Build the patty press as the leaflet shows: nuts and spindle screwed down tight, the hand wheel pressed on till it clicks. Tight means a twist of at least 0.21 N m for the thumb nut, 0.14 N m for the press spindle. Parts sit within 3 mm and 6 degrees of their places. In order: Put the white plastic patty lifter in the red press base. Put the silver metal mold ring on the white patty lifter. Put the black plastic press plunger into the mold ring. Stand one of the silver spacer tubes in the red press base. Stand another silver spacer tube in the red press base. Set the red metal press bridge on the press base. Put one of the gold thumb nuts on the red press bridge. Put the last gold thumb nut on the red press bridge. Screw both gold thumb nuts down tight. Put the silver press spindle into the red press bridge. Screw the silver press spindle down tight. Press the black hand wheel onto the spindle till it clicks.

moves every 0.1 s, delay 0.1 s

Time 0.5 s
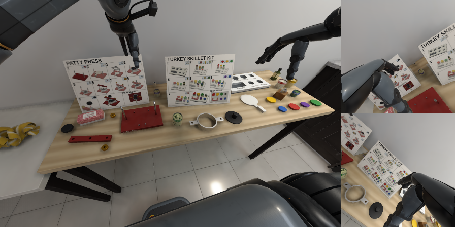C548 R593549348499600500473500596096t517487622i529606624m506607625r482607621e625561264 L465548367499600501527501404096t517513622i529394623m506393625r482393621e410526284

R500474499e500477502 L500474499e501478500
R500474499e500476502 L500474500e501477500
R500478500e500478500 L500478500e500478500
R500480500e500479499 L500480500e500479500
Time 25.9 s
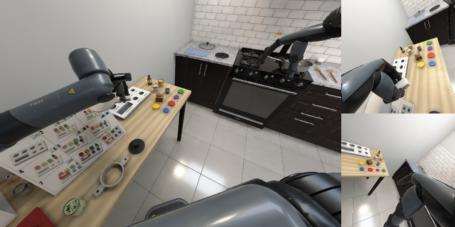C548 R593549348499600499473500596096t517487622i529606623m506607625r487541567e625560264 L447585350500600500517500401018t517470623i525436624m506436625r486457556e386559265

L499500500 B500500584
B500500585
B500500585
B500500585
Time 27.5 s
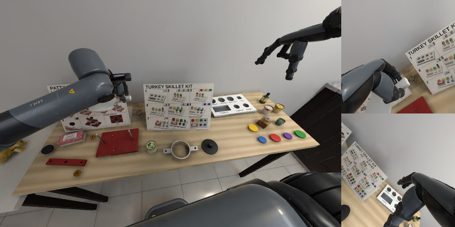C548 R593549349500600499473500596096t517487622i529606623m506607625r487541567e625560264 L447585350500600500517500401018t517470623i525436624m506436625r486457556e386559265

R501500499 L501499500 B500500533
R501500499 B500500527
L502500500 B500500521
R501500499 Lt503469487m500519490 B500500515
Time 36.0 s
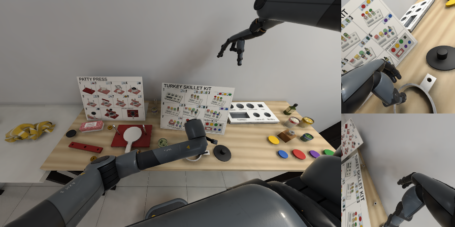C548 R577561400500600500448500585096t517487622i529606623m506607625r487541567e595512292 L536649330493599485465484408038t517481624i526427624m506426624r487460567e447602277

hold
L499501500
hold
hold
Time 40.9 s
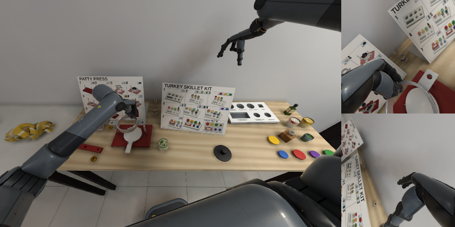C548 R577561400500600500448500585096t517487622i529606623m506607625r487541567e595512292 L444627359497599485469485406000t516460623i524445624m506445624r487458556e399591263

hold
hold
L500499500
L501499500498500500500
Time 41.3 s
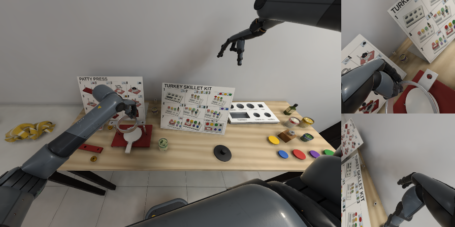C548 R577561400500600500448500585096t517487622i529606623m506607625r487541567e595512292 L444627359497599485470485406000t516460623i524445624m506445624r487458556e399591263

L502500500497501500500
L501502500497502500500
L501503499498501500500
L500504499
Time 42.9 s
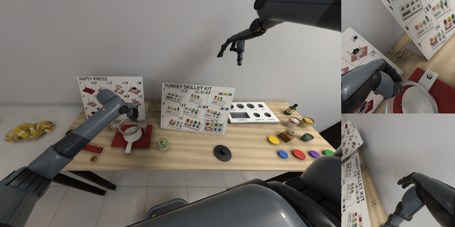C548 R577561400500600500448500585096t517487622i529606623m506607625r487541567e595512292 L444635358497598482468481407000t517460623i524445624m506445624r486457556e401593264

hold
hold
L500520500
L500540500
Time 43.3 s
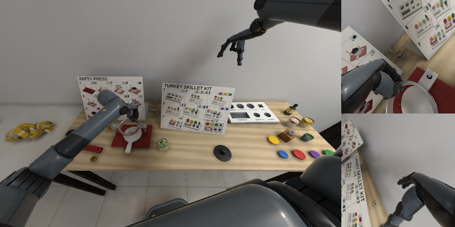C548 R577561400500600500448500585096t517487622i529606623m506607625r487541567e595512292 L444637359497598482468482407000t517460623i524445624m506445624r486457556e401593264

L500540500
L500528500
L501514500
L501503499
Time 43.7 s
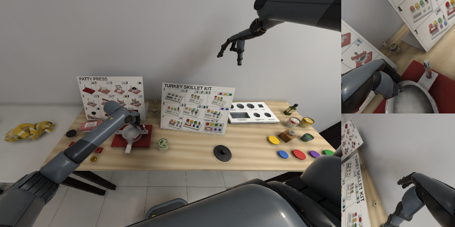C548 R577561400500600500448500585096t517487622i529606623m506607625r487541567e595512292 L444652358497598481468481407000t517461623i524445624m506445623r486457556e404598262

hold
hold
L500500501
hold
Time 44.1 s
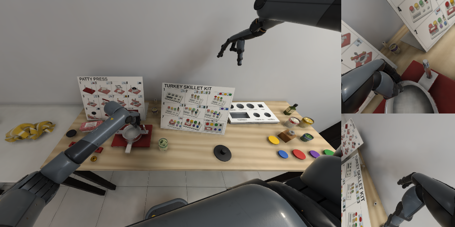C548 R577561400500600500448500585096t517487622i529606623m506607625r487541567e595512292 L444652359497598482468482407000t517461623i524445624m506445624r486457556e404598262

L500500500
hold
L500499500
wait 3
Lt506471486m500512495
L500500500t503485495i499508497m500506498
Lt500501500i500499500m500500499
Lm500499500
Lt500501500i500498500m500498500
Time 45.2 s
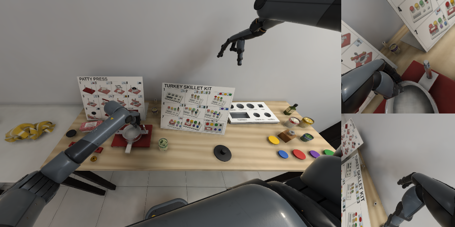C548 R577561400500600500448500585096t517487622i529606623m506607625r487541567e595512292 L444652359496598482468482407002t517462624i524444624m506444624r486457556e404598262

Lt500501500i500498500m500498500
Lt500502500i500497500m500496500
Lt500510499i501491500m500491500r500502504
Lt500510500r500501505
Lm500494500r500501505
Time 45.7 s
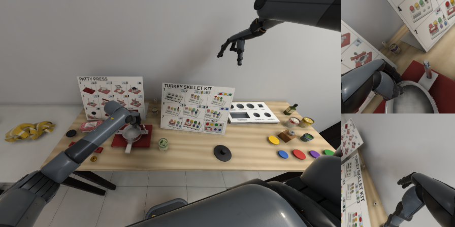C548 R577561400500600500448500585096t517487622i529606623m506607625r487541567e595512292 L444652359496598481468481407014t517468623i525437624m506437624r487458558e404598262

Lr500501506
Lt500501500
Lr500501504
hold
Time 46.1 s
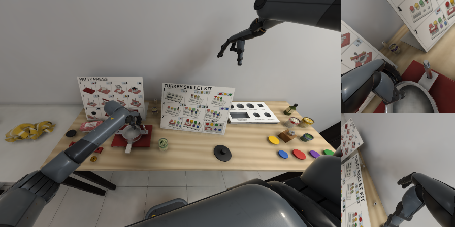C548 R577561400500600500448500585096t517487622i529606623m506607625r487541567e595512292 L444652359496598481468481407023t516474623i525433624m506434624r487459565e404598262

hold
R500503482500492500500t500503501i500497501m500497500 L499484499
R500507463500484500500t500509502i499492501m500491500 L497466498
R500512448500478500500t500512502i499489501m500488500 L487454492
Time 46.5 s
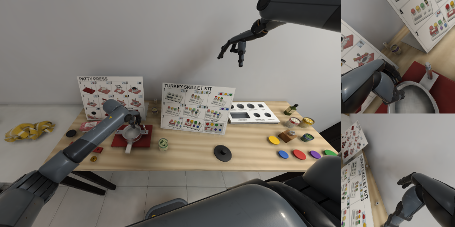C548 R577562394500600500441500581096t517488622i529604624m506605625r487541567e598513289 L444647358497598481468481407023t517473623i525433624m506433624r487460566e404597262

R500517440500473500500t500510501i499488500m500488500 L474452486
R499521438500472500500t500511500i499489500m500488500 L460458481500500500500
R498524440499473500500t500509500i499488500m500488500 L450469479
R497529443499473500500t500510500i500495500m500494500e524549473 L444479477
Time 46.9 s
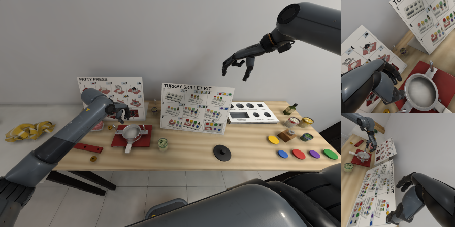C548 R576572367500600501413500549066t517505624i527587625m506588625r487541567e620534273 L428627351496598482468482407023t517473623i525433624m506433624r487460566e391590254

R498533445499474500500t500503500i500496500m500495500e516541475 L442486476
R499537446498475500500t500502500i500498500m500497500 L441492475
R499540449499477500500t500502500 L442497474
R500545453499479500500 L442505474
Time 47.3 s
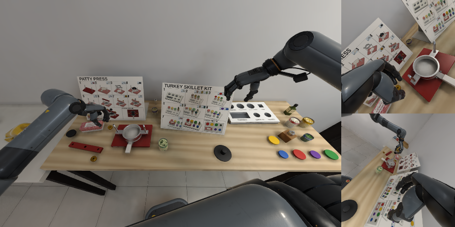C548 R576588344500600501401500514057t517509624i527583625m506583625r487541567e626552260 L403623340497598482468482407023t517473623i525433624m506433624r487460566e382584239

R500549457499480500500t500499500e502522476 L446512477500500501500
R499552462499482500500t500503500i500497500m500497500r500500499e501513478 L460519484
R499555468499485500500t500500499i500499500m500499500r500499500 L476522491
R500558474499488500500t500503500i500498500m500498500 L490515496
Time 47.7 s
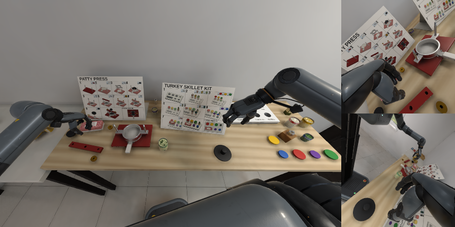C548 R576610327500600501401500487053t517511624i527581625m506581625r487540566e627560251 L385630332496598482468482407023t517473623i525433624m506433624r487460566e380582231

R500559479499490500500t499500500i500501500m500501500
R500561484500493500500e499505501
R500559489500495500500e499506506
R500548494500497500500e499507508
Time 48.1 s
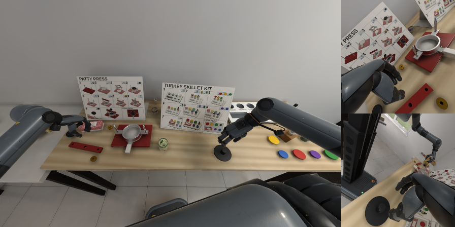C548 R575634320500600500403500476054t516511624i527581625m506581625r487540567e626563249 L385631332496598482468481407023t517473623i525433624m506433624r487460566e380583230

R499534498
R500518499
hold
hold
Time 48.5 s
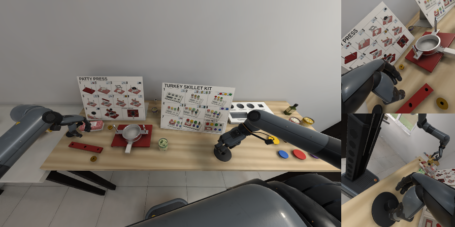C548 R576647318500600500403500474054t516511624i527582625m506582625r487540567e626566252 L385631332496598482468481407023t517473623i525433624m506433624r487460566e380583230

hold
hold
hold
R503502502t500505500i500495500m500495500
R506505503
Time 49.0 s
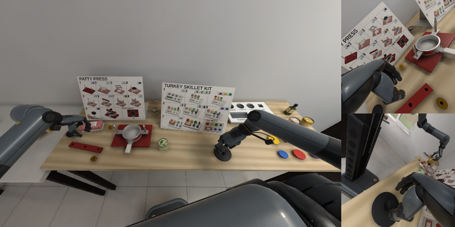C548 R576647318500600500403500474054t516511624i527582625m506582625r487540567e626566252 L385631332496598482468481407023t517473623i525433624m506433624r487460566e380583230

R504510502i500495500m500495500
R502515501t500504500i500495500m500495500
R500515501t500504500i499495500m500495500
R500512500t500504500i499495500m500495500
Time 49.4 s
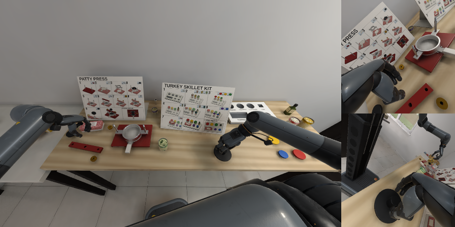C548 R577651319500600500403500474043t516516624i526576625m506576625r487540567e626568253 L385631332496598482468481407023t517473623i525433624m506433624r487460566e380583230

R500506500t500505500i499495500m500495500
R500502499t500505500i499494500m500495500
Rt500505500i499494500m500495500
Rt500505500i499494500m500495500
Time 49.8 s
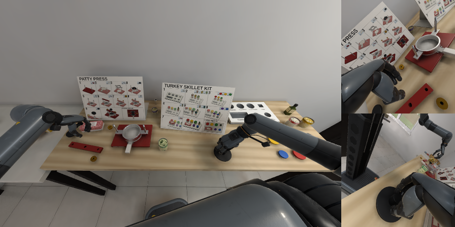C548 R577654319500600500403500474029t516522624i525568625m506568625r487540567e625570254 L385631332496598482468481407023t517473623i525433624m506433624r487460566e380583230

Rt500506500i499494500m500495500
Rt500503500i500498500m500495500
Rt500500499m500495500
Rt501504499i500496499m500499500
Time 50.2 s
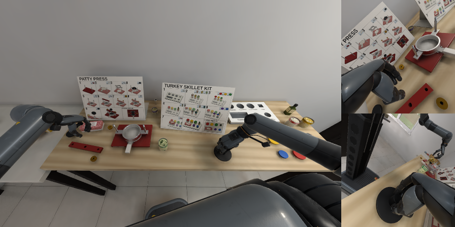C548 R577654319500600500403500474022t516525624i525565626m506563625r487540567e625570254 L385631332496598482468481407023t517473623i525433624m506433624r487460566e380583230

Rt502517496i499490497m500495497r500501498
Rt503527492i499486496m500491495r500500497
R499497500t503528491i499486495m500490495r500500497
R497482501t503527491i499485495m500490495r500500497
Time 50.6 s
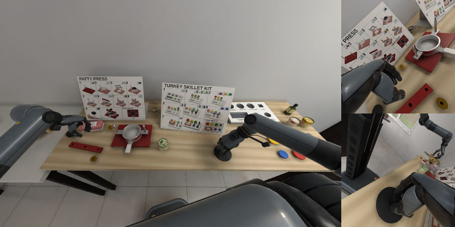C548 R577654319500600500403500474019t516527624i525564625m506562624r487540564e625570254 L385631332496598482468481407023t517473623i525433624m506433624r487460566e380583230

R493465501500501500500i499484495m500489495r500500497
R480454503500504500500r500500497e503482498
R466450506500508500500t504530489i499483494m500488495r500500497e502483503
R455454508500510500500t505533487i498481493m500487494r500500497e501487509
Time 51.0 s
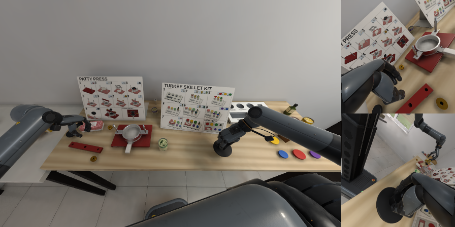C548 R568636321500600500402500481019t516527624i525564625m506562624r487540560e626563253 L385631332496598482468481407023t517473623i525433624m506433624r487460566e380583230

R449461509500511500500t505534486m500486493e500487517
R446467511500512500500r500501498e498482527
R444471512500512501500i498480492
R450478510500511501500
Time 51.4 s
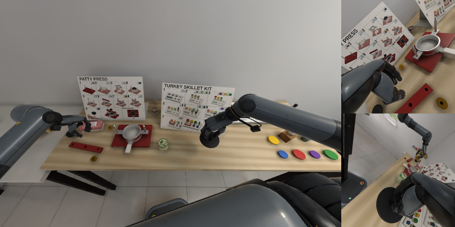C548 R545620326501600500400501498018t516528623i525564625m506562624r487541558e625555264 L385631332496598482468481407023t517473623i525433624m506433624r487460566e380583230

R457484509500510501500r500501499
R460487509500510501500e491491530
R460487510501510501500e493523527
R457488510501510501500e489542528 Le500502500
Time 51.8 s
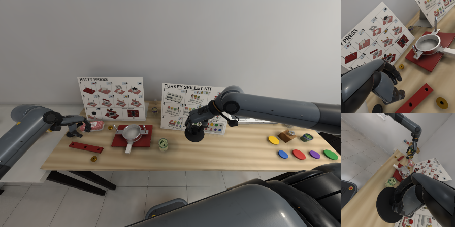C548 R529615329501600499401501511018t516528623i525564625m506562624r487542557e623549275 L385631332496598482468481407023t517473623i525433624m506433624r487460566e381583230

R450489512501511501500e481549537
R440488514501513501500
R434490514501514501500
R433493514501514501500
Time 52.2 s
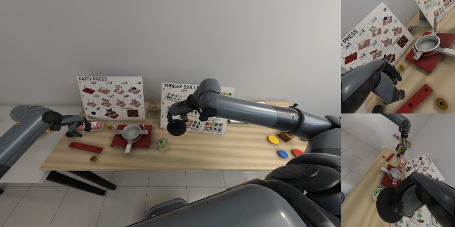C548 R505610334501600499404501529018t516528623i525564625m506562624r487542557e613568291 L385631332496598482468481407023t517473623i525433624m506433624r487460566e380583230

R433497514501515501500
R434501513501515501500
R435506513501514500500
R436512513501514500500
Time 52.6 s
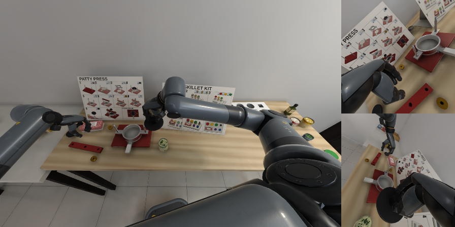C548 R476609340500600499413501549018t516528623i525564625m506562624r487542557e588582311 L385631332496598482468481407023t517473623i525433624m506433624r487460566e380583230

R438520513501514501500
R442528512501513501500
R450539510501510500500
R460548508501508500500
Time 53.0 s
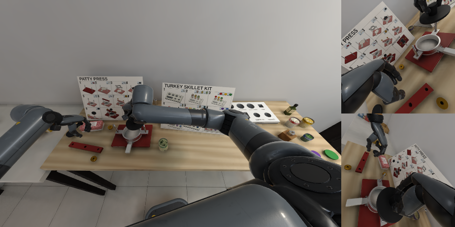C548 R448622346501600499425501567018t516528623i525564625m506562624r487542557e555589317 L385631332496598482468481407023t517473623i525433624m506433624r487460566e381583230

R476546505502505500500
R490538502501503501500
R497523501501501501500
hold
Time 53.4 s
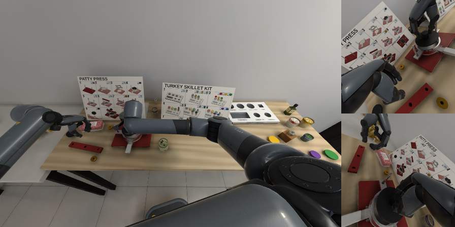C548 R441637347500600499429501571018t516528623i525564625m506562624r487542557e548594314 L385631332496598482468481407023t517473623i525433624m506433624r487460566e381583230

hold
hold
hold
R502500500
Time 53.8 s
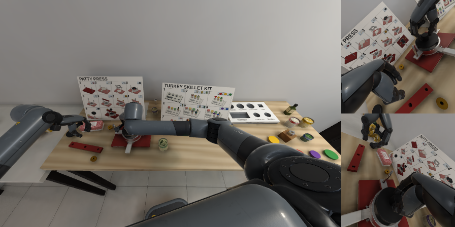C548 R441638347500600500429500571018t516528623i525564625m506562624r487542557e548595313 L385631332496598482468481407023t517473623i525433624m506433624r487460566e380583230

R504500501500500501500
R504502501
R502504500
R500505500
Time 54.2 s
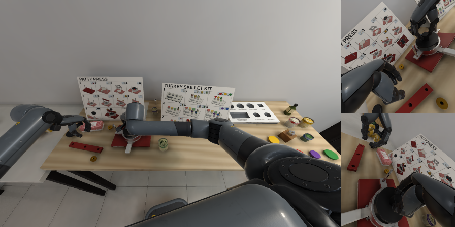C548 R442639347499600500429499571018t516528623i525564625m506562624r487542557e549595313 L385631332496598482468481407023t517473623i525433624m506433624r487460566e380583230

R500505500
R500505499
R500505499
R500504500e501499501
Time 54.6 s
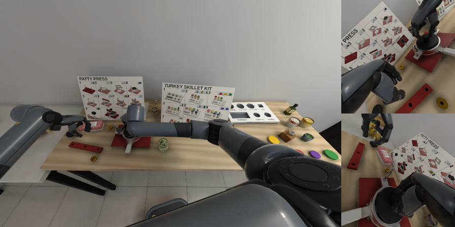C548 R442641347499600500429500571018t516528623i525564625m506562624r487542557e549596312 L385631332496598482468481407023t517473623i525433624m506433624r487460566e380583230

R500504500t506533487r500501499e501499501 Le499496500
R500505500
R501506500
R500505500
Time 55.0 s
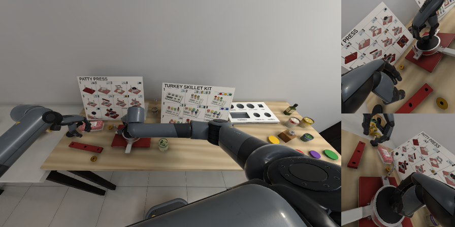C548 R442643347499600500429500571018t516528624i525564625m506562624r486543556e549596312 L385631332496598482468481407023t517473623i525433624m506433624r487460566e380582230

R500505500
R500505500
R500504500
R500504500
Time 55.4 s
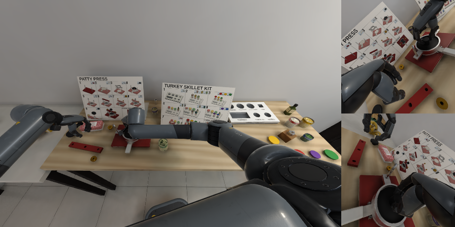C548 R442646348499600500429499570018t516528624i525564625m506562624r486543556e549597311 L385631332496598482468481407023t517473623i525433624m506433624r487460566e380582230

R501505500
R501505500
R500505500
R500505500
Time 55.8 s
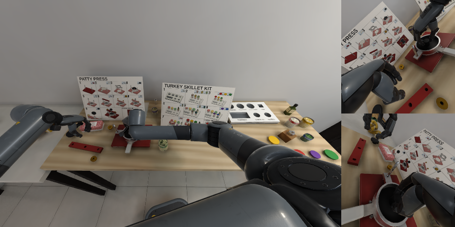C548 R442648347499600500429500571018t517528624i525564625m506562624r486543556e549598311 L385631332496598482468481407023t517473623i525433624m506433624r487460566e380582230

R500499500
hold
R500500500
hold
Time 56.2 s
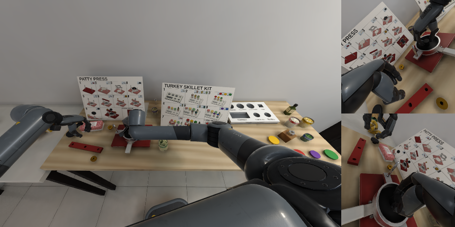C548 R442648347499600500429499571018t516528624i525564625m506562624r486543556e549598311 L385631332496598482468481407023t517473623i525433624m506433624r487460566e380582230

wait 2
Rt505530489i498481493m500488494
Rt502514497i499491498m500494498
Rt500499500i500501500m500501500
hold
Rt500499500i500502500m500502500
Rt500499500i500502500m500502500
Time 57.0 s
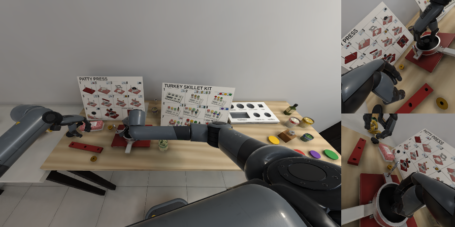C548 R442648347499600500429499571023t516525624i525566625m506563624r486543556e549598311 L385631332496598482468481407023t517473623i525433624m506433624r487460566e380582230

Rt500497500i500503500m500504500
Rt500492499i501509499m500510500r500498504
Rt500494499i501507499r500497506
Rt500497500m500506500r500498507
Ri500501500r500499506
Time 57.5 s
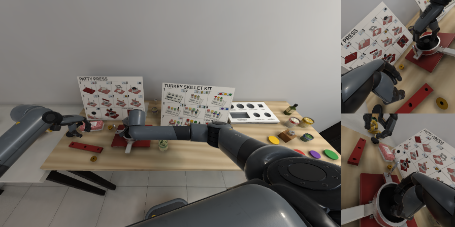C548 R442648347499600500429499571038t516519623i526574625m506573624r487540560e549598311 L385631332496598482468481407023t517473623i525433624m506433624r487460566e380582230

Rr500500505
hold
hold
R501483500t501497500i500504500m500504500
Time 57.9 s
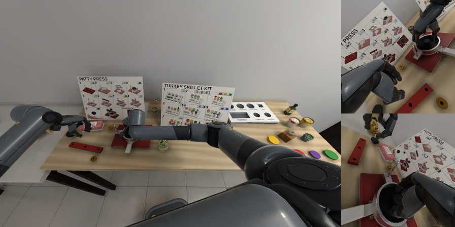C548 R442648347499600500429499571038t516519624i526574625m506574624r487540566e549598311 L385631332496598482468481407023t517473623i525433624m506433624r487460566e380582230

R502465501t501491500i501509500m500510500
R506451503499502499500t500490500i501510500m500510500
R512445505498503499500m500507500
R520444510498505498500t500496500e509478515
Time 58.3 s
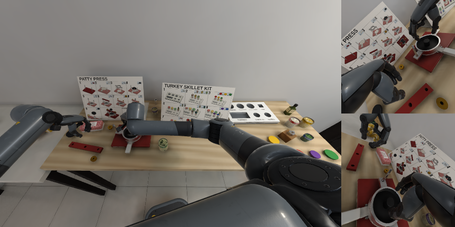C548 R444632348499600499431500572056t517511624i527583625m506583624r487540566e551593315 L385631332496598482468481407023t517473623i525433624m506433624r487460566e380582230

R527447515497507497500
R533451519496508496500
R538456521495510496500
R542461522495511496500
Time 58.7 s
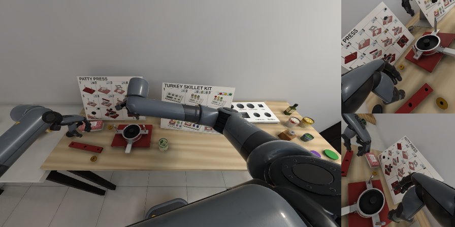C548 R454611354502600495437505578060t517508624i527585625m506585624r487540566e555585319 L385631332496598482468481407023t517473623i525433624m506433624r487460566e380582230

R544465524495511496500
R547469526494512496500
R549472527493513496500
R550475528493513496500e517480504
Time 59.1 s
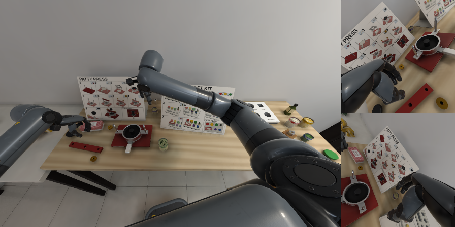C548 R476594366506599485454516588060t517508624i527585625m506585624r487540566e564577322 L385631332496598482468481407023t517473623i525433624m506433624r487460566e380582230

R550477528493513496500
R552480529493514497500
R552483529493514497500
R553485529493513497500e517477501
